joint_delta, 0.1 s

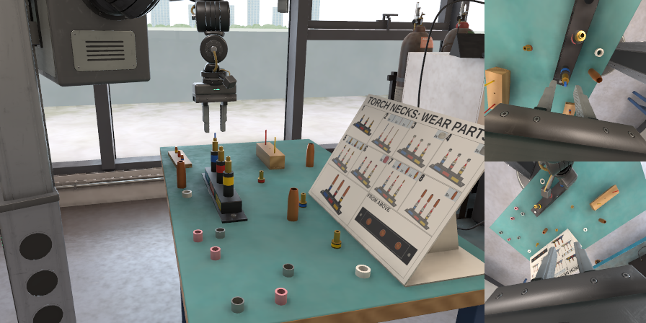R joints 142 22 -118 108 -70 43 -143, 467 -181 469, 1 0 -100, 71 70 0, 34. L joints 101 -11 -113 111 -63 1 104, 361 -35 163, 0 0 -100, -96 26 0, 34. Torso joints 832. Base. Camera -170 -965 414, 53 79 -31, 83 -55 1

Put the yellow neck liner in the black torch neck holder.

R465486506495510471567500 L529537510540500514501500 B500500500
